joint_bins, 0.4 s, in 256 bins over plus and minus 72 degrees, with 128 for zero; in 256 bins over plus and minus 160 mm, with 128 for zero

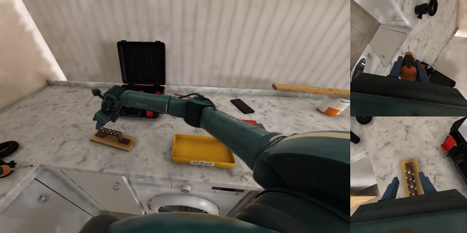R joints 74 8 -75 60 -112 56 5, 647 49 120, 42 43 -80, 71 -71 -1, 54. L joints 96 78 -84 140 -116 78 149, 420 272 247, 64 0 -77, 76 -10 64, 32. Torso joints 493. Base. Head -28 39. Camera 105 -40 521, 68 -36 -64, -47 -88 0

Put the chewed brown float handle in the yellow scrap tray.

120 125 125 120 125 118 124 125 128 128 128 128 128 128 128 0 128 128 128 128 128 128
